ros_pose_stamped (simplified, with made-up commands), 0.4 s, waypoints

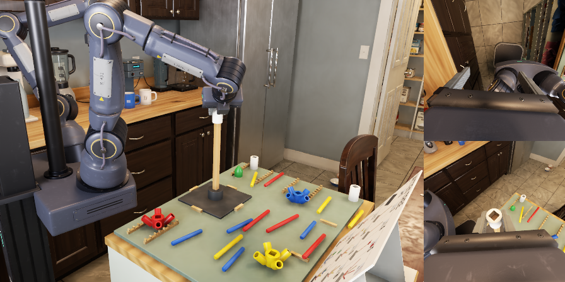R 358 -350 318, 43 66 -61, 84 -55 0, 31. L 250 251 407, 0 0 -100, 0 -100 0, 110. Base. Camera -328 -1106 580, 62 71 -33, 76 -65 2
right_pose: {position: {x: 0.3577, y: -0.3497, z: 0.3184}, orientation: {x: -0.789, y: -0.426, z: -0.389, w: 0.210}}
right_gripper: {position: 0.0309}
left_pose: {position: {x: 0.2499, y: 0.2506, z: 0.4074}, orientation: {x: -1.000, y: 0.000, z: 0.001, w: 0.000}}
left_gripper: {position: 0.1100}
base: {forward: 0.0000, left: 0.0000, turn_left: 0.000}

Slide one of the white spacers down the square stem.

right_pose: {position: {x: 0.3570, y: -0.3500, z: 0.1588}, orientation: {x: -0.790, y: -0.426, z: -0.388, w: 0.210}}
right_gripper: {position: 0.0003}
left_pose: {position: {x: 0.2502, y: 0.2504, z: 0.4073}, orientation: {x: -1.000, y: 0.000, z: 0.000, w: 0.000}}
base: {forward: -0.0001, left: -0.0001, turn_left: 0.000}
